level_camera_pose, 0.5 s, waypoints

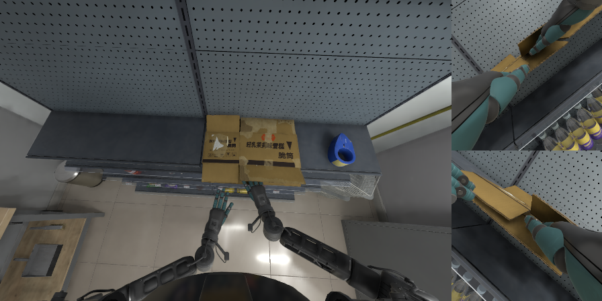R 132 788 100, -8 91 41, -19 -42 89, 28, tips 55 104 74, 27 142 100, 4 152 102, -17 145 98. L -20 796 1, 11 90 42, -22 44 -87, 28, tips 56 -104 74, 26 -141 100, 5 -154 102, -18 -142 101. Base. Head 0 69. Camera 1898, 0 93 36, 100 0 0
R533697275492591541481458589028t500500500i500500500m500500500r500500500 L495699250511590542478544413028t500500500i500500500m500500500r500500500 B500500500 E500500

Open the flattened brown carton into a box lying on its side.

R532695286494594534484466592029i500502498m500501499 L498701251515588545481547414028i500497496m500501500r500497496
